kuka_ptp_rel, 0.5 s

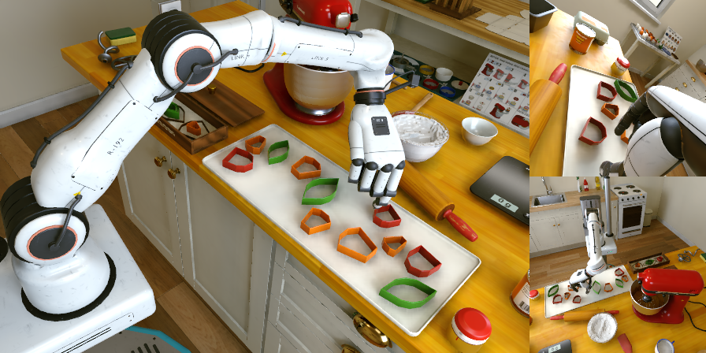R joints 5 40 67 -68 107 82, 680 -183 985, -1 1 -100, -43 -91 -1, 31, tips 22 30 177, 22 103 178, 9 61 105, -14 57 94, -30 55 84. Torso joints 501. Base. Camera 39 -600 1649, 47 58 -67, 81 -58 6

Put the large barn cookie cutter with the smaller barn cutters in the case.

PTP_REL {A1 2.81, A2 6.06, A3 -7.65, A4 -1.18, A5 4.01, A6 -0.32}
GRIP(31.2)
